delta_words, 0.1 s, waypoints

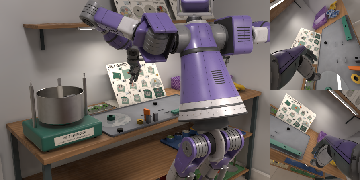R 534 318 1803, 0 100 0, -50 0 86, 16, tips 15 31 124, 23 62 126, 7 62 125, -10 40 66. L -15 379 1638, -24 97 6, -27 -1 -96, 43, tips 15 -17 124, 24 -76 125, 7 -76 125, -10 -40 66. Base. Camera 610, 0 26 97, 100 0 0

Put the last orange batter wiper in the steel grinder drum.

R right 0 tipaway 0t500500500i500500499m500500500r500500499 L right 21 down 23 near 7 cw 8 open 1t500500500i500500500r500500500 B500500500
